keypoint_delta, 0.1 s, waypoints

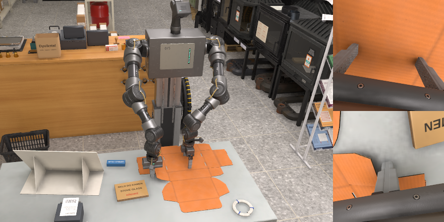R -31 1323 1447, 0 100 0, -98 0 -19, 0. L 180 1327 1597, 0 100 0, 20 0 -98, 110. Base. Camera 2162, 2 52 85, 100 -4 0

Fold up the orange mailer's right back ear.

R513503501499500500499500500 L502511500498501496498500506 B500500500
